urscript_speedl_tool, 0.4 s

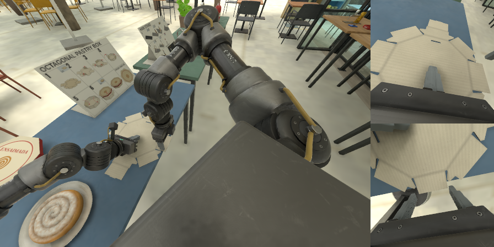R -88 493 298, 0 100 0, 31 0 95, 81. L -238 518 323, 24 64 73, 95 0 -31, 0. Base. Camera 1335, 0 78 62, 100 0 0

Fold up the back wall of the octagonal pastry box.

speedl(in_tool([0.028, 0.001, -0.028, 0.00, 0.00, 0.00]), a=5) # right
rq_move(67) # right
speedl(in_tool([0.000, 0.000, 0.000, 0.00, 0.00, 0.00]), a=5) # left
rq_move(255) # left
set_base([0.000, 0.000, 0.000])
